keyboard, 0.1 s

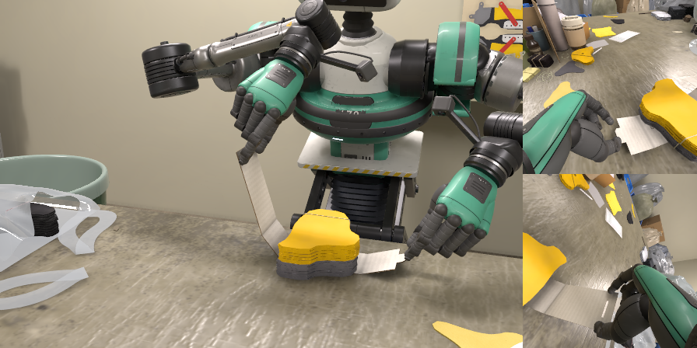R -14 203 783, -41 90 14, -33 0 -94, 34, tips 15 12 124, 15 77 126, 6 45 63, -10 42 56, -22 41 51. L 214 323 702, -51 84 20, 34 -1 94, 12, tips 15 -28 124, 15 -66 125, 6 -44 74, -10 -41 66, -22 -39 59. Base. Camera 365, 0 29 96, 100 1 0

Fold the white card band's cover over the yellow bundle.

R> d2 f3 s1 j2 x15 L> d2 f4 s1 i1 j3 x1
